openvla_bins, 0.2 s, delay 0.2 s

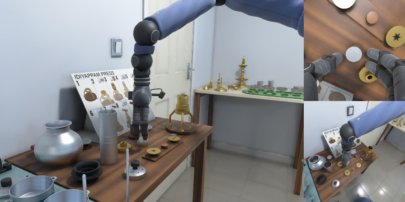R -37 114 876, -1 98 20, -5 20 -98, 49, tips 0 -36 176, 15 36 178, -15 36 178. Base. Camera 355, 1 -98 -21

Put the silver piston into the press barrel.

128 132 129 128 128 128 62 128 131 128 128 127 128 128 127 128 128 128 128
